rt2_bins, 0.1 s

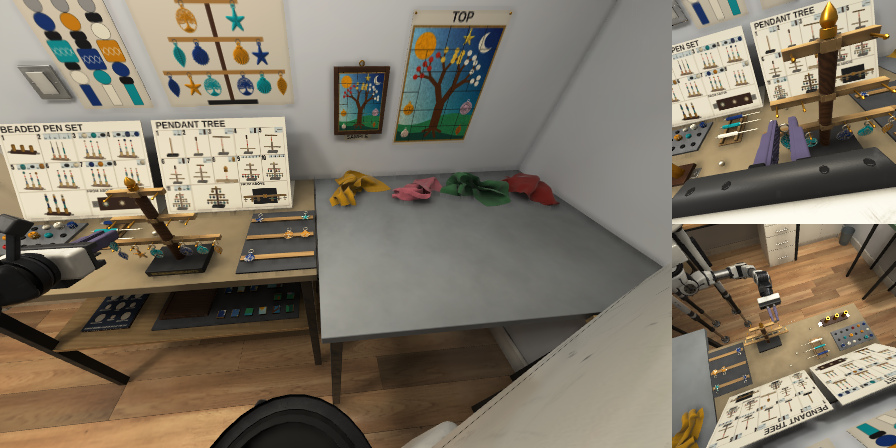R 759 251 156, 89 -35 -31, -36 -93 0, 14. Base. Camera 246 -37 483, 68 -33 -66, -44 -90 0

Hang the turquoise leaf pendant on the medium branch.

0 129 129 128 128 127 128 254 128 128 128
